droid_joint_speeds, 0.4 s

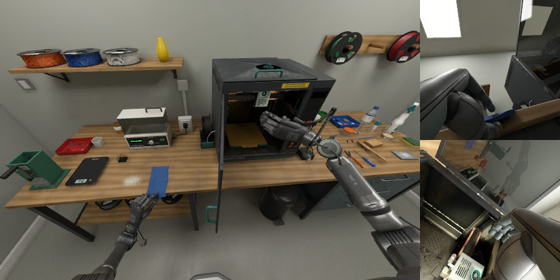R joints 13 46 111 -90 28 54, 702 -371 390, 100 1 7, -1 100 0, 93, tips 18 0 148, 25 111 149, 5 111 149, -14 111 145, -33 112 128. L joints 11 12 34 161 -88 -146, 574 257 1, 81 -59 -5, -7 0 -100, 13, tips 18 -29 148, 19 -68 150, 8 -52 88, -12 -48 79, -25 -46 71. Torso joints 791. Camera 139 -9 769, 75 -7 -65, -9 -100 0

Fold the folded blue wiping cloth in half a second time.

[0.00, 0.00, 0.00, 0.00, 0.00, 0.00, 0.19, 0.000, 0.000, 0.000, 0.000, 0.000, 0.000, 0.000, 0.000, 0.000, 0.000, 0.000, 0.000, 0.000, 0.000, 0.000, 0.00, 0.00, 0.00, 0.00, 0.00, 0.00, 0.92, 0.000, 0.000, 0.000, 0.001, 0.018, -0.003, 0.000, 0.000, 0.000, 0.000, 0.000, 0.000, 0.000, 0.000, 0.000, 0.000]
